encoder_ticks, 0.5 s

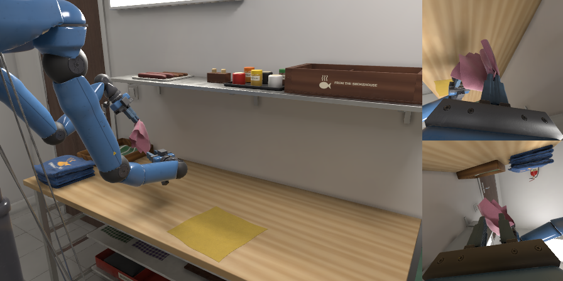R joints 5 13 64 94 -74 -103, 578 -44 199, 36 93 0, -93 36 -1, 28. L joints -3 27 103 25 -102 -82, 631 98 335, 39 -43 -81, 90 0 44, 3. Torso joints 806. Base. Camera -509 -1057 724, 80 51 -30, 53 -84 -2
2105,2197,2779,3114,1201,871,28,2019,2351,3220,2334,893,1113,3,806,0,0,2048

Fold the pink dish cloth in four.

2065,2139,2854,3173,1346,862,25,1940,2322,3269,2158,954,1361,0,806,0,0,2048
